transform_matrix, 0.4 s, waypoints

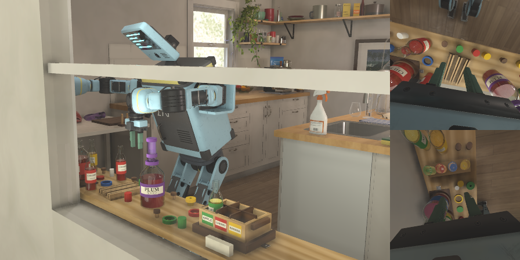R 382 -674 232, 1 -10 -100, -100 -7 0, 44. L 332 17 200, 0 0 -100, 1 100 0, 44. Base. Camera 1459 1487 599, -71 -69 -18, -70 72 0
right matrix: 0.073 -0.997 0.011 0.382 -0.992 -0.073 -0.099 -0.674 0.099 -0.004 -0.995 0.232; gripper: 0.044
left matrix: -1.000 0.014 0.002 0.332 0.014 1.000 -0.002 0.017 -0.002 -0.002 -1.000 0.200; gripper: 0.044
base: 0.000 0.000 0.000

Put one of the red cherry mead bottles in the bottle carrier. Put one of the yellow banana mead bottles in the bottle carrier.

right matrix: 0.072 -0.997 0.011 0.382 -0.992 -0.073 -0.100 -0.673 0.100 -0.004 -0.995 0.233
left matrix: -1.000 0.013 0.002 0.332 0.013 1.000 -0.003 0.018 -0.002 -0.003 -1.000 0.200
base: -0.001 -0.029 0.002
